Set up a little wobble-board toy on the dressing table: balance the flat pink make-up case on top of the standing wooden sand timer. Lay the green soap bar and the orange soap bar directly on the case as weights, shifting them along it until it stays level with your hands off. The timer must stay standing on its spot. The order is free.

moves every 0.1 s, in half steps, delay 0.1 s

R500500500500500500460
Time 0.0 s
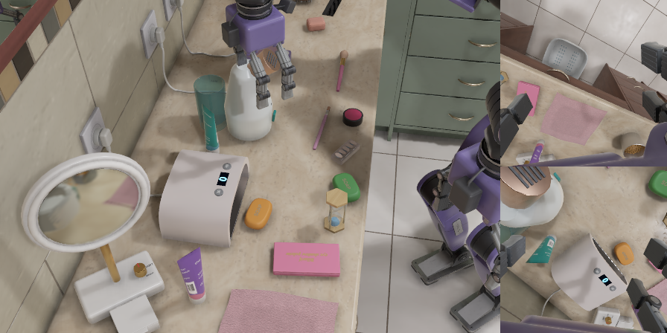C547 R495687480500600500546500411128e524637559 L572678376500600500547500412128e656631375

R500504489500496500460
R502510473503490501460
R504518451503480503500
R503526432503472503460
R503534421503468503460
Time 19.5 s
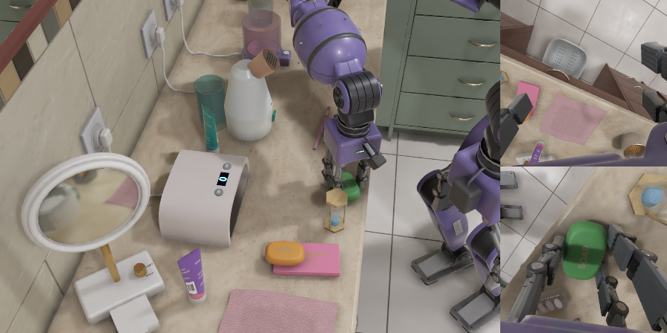C547 R540736455500600499404500472047e521662537 L572678376500600500547500412128e655631375

R502422499500482500500e502452499
R499420496500472500500
R496424491500466500500
R494436474502464499500
R489448455502464499500
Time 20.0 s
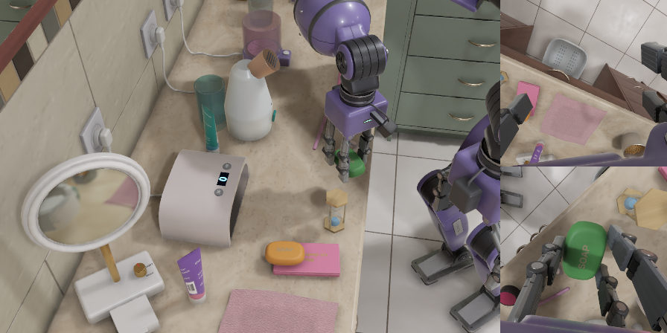C547 R540715455500600499411499454047e521651537 L572678376500600500547500412128e655631375

R484468438501464502500
R483486429499464503500
R482496428500464500500
R479500426500464500500
R479502426498466501500
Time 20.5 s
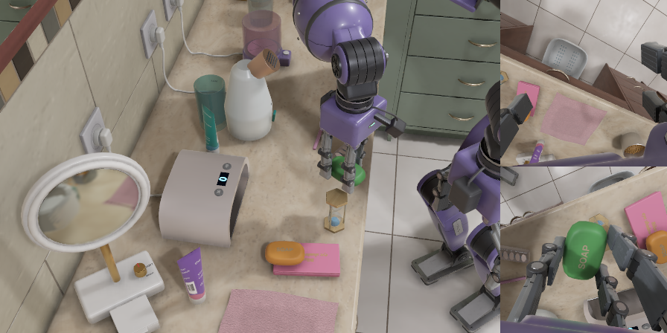C547 R536707438500600500433500426047e524649521 L572678376500600500547500412128e655631375

R481502426498466501500
R482504428499464503500
R483512429499464503500
R482532438498464501500
R485550452496464501500
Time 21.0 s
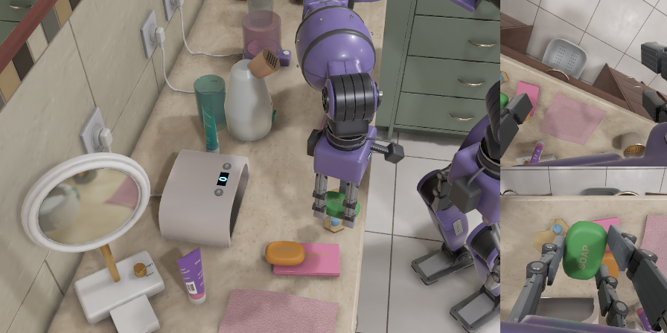C547 R531709418501600500462501407047e532651502 L572678376500600500547500412128e655631375

R491564471497466503500
R495568487499468503500
R497560497498476501500
R500546500498488501500
R500524500500496500500
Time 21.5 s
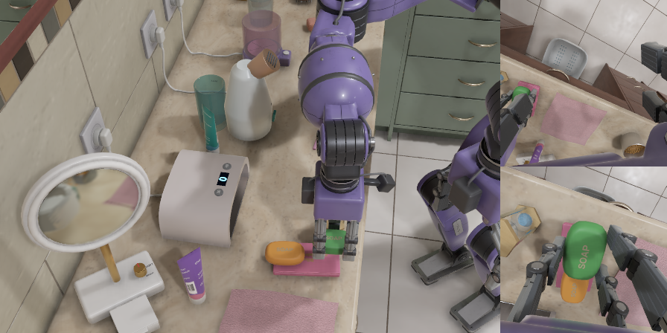C547 R529724410501600499492499400047e536660495 L572678376500600500547500412128e656631375

R500508500500498500500
R500500500
hold
R498500501
R496506501
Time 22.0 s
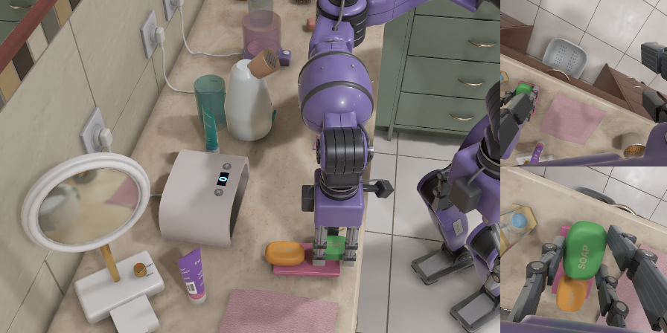C547 R529728410500600499494499400047e536662495 L572678376500600500547500412128e656631375

R492516501
R492522501
R494522500
R496516500
R497512499
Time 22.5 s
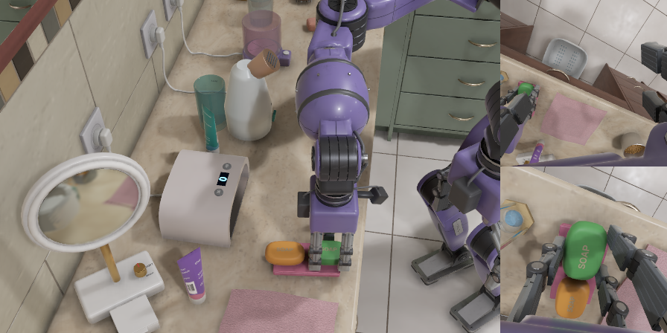C547 R527733411500600499494499400047e536665494 L572678376500600500547500412128e655631375

hold
R500502500
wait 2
R500502500500500500540
R500502500500500500540
R500502500500500500540
R500502500500500500540
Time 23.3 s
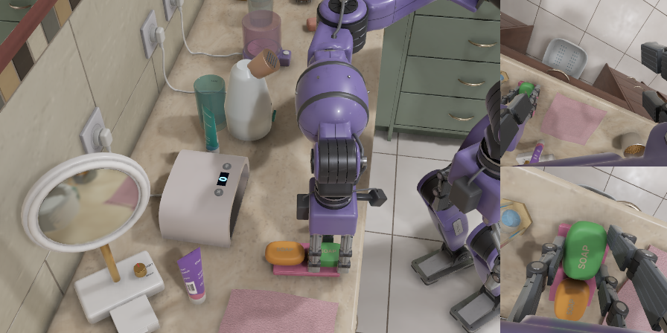C547 R527734411500600499494499400049e536665494 L572678376500600500547500412128e656631375

R500500500500500500535
hold
hold
hold
R492500501
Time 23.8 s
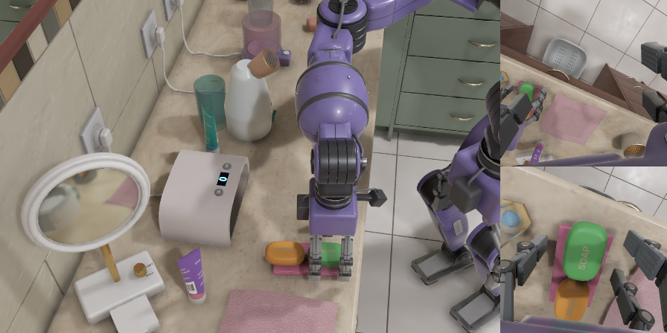C547 R527734411500600499494499400089e536665494 L572678376500600500547500412128e656631375

R479500502
R467502502
R458508502501500502500
R462514502
R477520501
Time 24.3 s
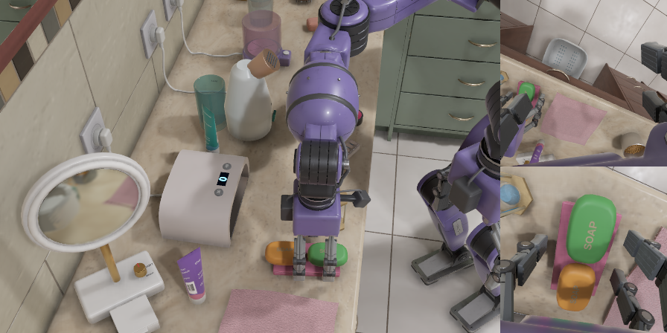C547 R518735411500600500494500400089e538666493 L572678376500600500547500412128e656631375

R489518500
hold
hold
hold
R500500500500500500473
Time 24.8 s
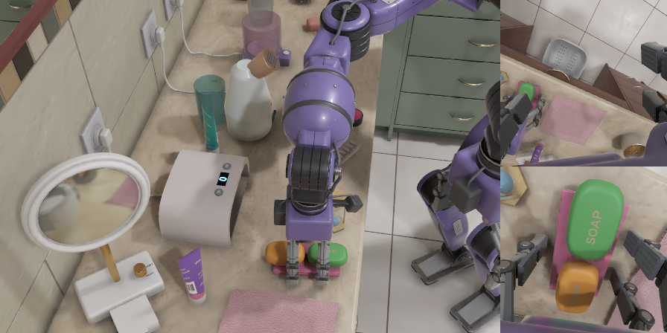C547 R517738411500600500494500400089e538667492 L572678376500600500547500412128e656631375

hold
hold
R500500500
hold
hold
hold
